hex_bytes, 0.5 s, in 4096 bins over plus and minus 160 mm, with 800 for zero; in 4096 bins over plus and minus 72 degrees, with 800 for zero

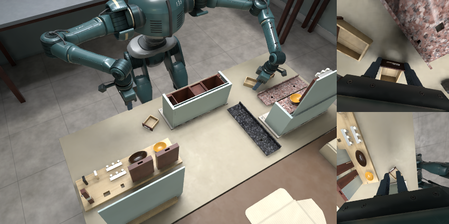R -170 829 644, 0 100 0, -48 0 88, 18. L 500 1022 947, -19 98 9, -44 -1 -90, 60. Base. Camera 1039, 0 81 59, 100 0 0

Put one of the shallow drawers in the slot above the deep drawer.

800800800800800800D4E7B48086D480080080081F800800800
